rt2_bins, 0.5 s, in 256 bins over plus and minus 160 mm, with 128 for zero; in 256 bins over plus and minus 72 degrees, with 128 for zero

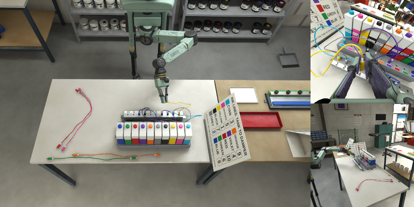R 831 105 173, 81 15 -56, 32 -92 21, 12. Base. Camera 1596 -20 1434, -51 4 -86, 3 100 3

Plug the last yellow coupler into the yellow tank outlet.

0 212 154 99 158 100 116 254 128 128 128
